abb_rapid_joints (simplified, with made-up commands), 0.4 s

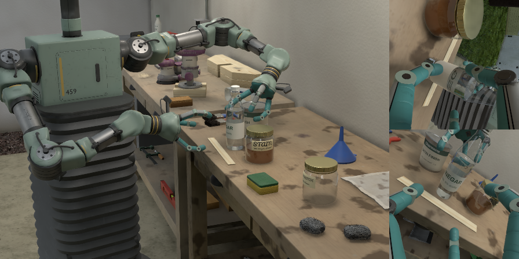R joints 53 2 -81 108 -157 37 -77, 340 305 92, 7 97 -23, 100 -7 0, 105, tips 0 -61 146, 52 30 146, -52 30 146. L joints 42 101 -59 91 -50 81 -88, 358 486 123, 32 -72 -62, 67 -29 68, 83, tips 0 29 147, 25 -14 147, -79 -45 142. Torso joints 283. Camera 1903 -570 664, -84 46 -30, 48 87 -2
T_ROB_R: MoveAbsJ [52.8,1.9,-81.1,108.0,-156.6,36.9,-77.5], v10, fine, tool0;
T_ROB_R: g_MoveTo 104.8;
T_ROB_R: Set_thumb [0.0,-60.8,146.3];
T_ROB_R: Set_index [52.3,30.1,146.5];
T_ROB_R: Set_middle [-52.0,30.2,146.4];
T_ROB_L: MoveAbsJ [41.6,101.4,-58.7,90.7,-49.7,81.0,-87.9], v10, fine, tool0;
T_ROB_L: g_MoveTo 82.7;
T_ROB_L: Set_thumb [0.0,28.7,146.6];
T_ROB_L: Set_index [24.6,-14.4,146.6];
T_ROB_L: Set_middle [-78.8,-45.1,142.2];
Set_torso [283.2];

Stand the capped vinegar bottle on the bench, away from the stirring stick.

T_ROB_R: g_MoveTo 105.5;
T_ROB_R: Set_thumb [0.0,-60.7,146.3];
T_ROB_R: Set_index [53.4,30.5,146.4];
T_ROB_R: Set_middle [-52.5,29.8,146.3];
T_ROB_L: MoveAbsJ [41.5,100.9,-58.8,96.5,-48.6,73.9,-82.5], v80, fine, tool0;
T_ROB_L: Set_thumb [0.0,29.1,146.0];
T_ROB_L: Set_index [24.8,-14.8,146.5];
T_ROB_L: Set_middle [-78.5,-44.6,142.2];
